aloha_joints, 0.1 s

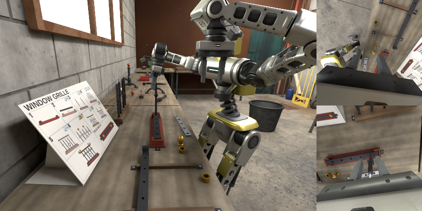R joints 109 51 -91 123 -83 96 -90, 382 -187 216, 18 -7 -98, -31 -95 1, 38. L joints 138 60 -105 112 -58 106 -57, 340 260 321, 0 1 -100, 94 -35 0, 46. Torso joints 416. Base. Camera 729 725 408, -37 -88 -30, -92 38 1
[2.416, 1.044, -1.837, 1.959, -1.008, 1.850, -0.989, 0.42, 1.911, 0.889, -1.580, 2.145, -1.445, 1.674, -1.575, 0.34, 0.416, 0.000, 0.000, 0.000]

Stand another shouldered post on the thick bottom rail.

[2.414, 1.045, -1.838, 1.962, -1.010, 1.848, -0.989, 0.42, 1.938, 0.890, -1.602, 2.010, -1.454, 1.681, -1.703, 0.34, 0.417, 0.000, 0.000, 0.000]
